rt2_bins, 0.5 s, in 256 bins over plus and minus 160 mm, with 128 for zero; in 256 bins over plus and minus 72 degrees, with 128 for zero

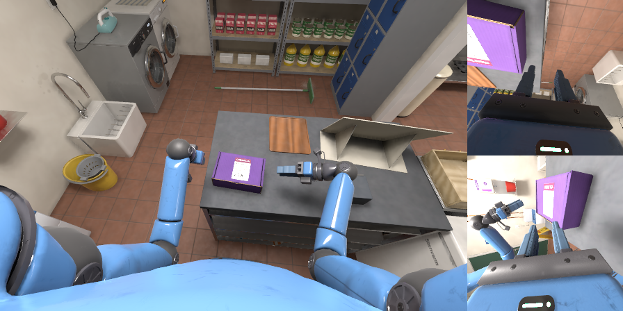R 498 -147 172, 16 88 -44, 19 -47 -86, 30. L 532 209 148, 41 -4 -91, 8 100 0, 40. Base. Camera 101 7 866, 55 6 -84, 10 -99 0

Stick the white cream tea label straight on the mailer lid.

0 128 128 128 128 128 128 173 129 160 129 128 124 128 146 128 128 128
